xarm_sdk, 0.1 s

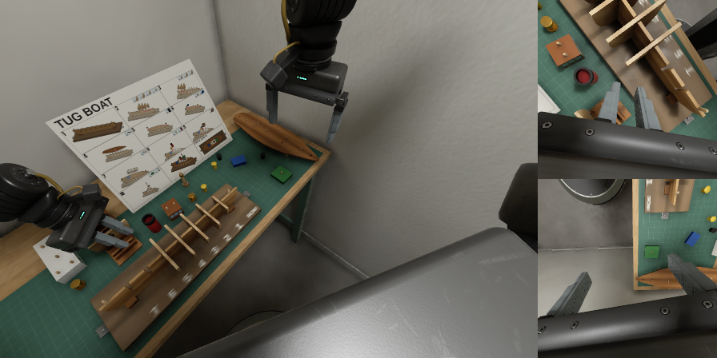R 430 -199 318, 0 -1 -100, 74 67 -1, 110. L 431 220 108, -13 -42 -90, -95 30 0, 22. Base. Camera 121 -24 598, 58 -21 -79, -33 -94 0
right.set_servo_cartesian([430.2, -199.1, 317.6, -179.7, 0.1, 132.3])
right.set_gripper_position(850)
left.set_servo_cartesian([430.8, 219.8, 108.3, -179.9, -26.1, -107.8])
left.set_gripper_position(168)
base.move(0.0, 0.0, 0.0)

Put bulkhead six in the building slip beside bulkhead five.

right.set_servo_cartesian([430.1, -199.9, 317.3, -179.7, 0.1, 132.3])
left.set_servo_cartesian([447.8, 248.5, 108.2, -179.9, -26.1, -89.3])
base.move(-0.2, 0.0, 0.0)
